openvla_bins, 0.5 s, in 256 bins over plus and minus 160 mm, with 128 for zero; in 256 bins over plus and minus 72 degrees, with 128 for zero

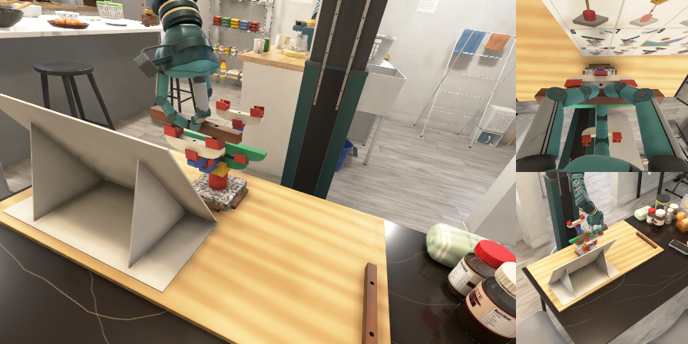R -126 -95 478, -11 78 61, -60 -54 59, 17, tips 0 -14 149, 12 7 149, -19 11 152. Base. Camera 444, 12 -84 -54

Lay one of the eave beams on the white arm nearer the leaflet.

126 137 134 126 128 128 3 128 128 128 128 128 128 128 128 128 128 128 128
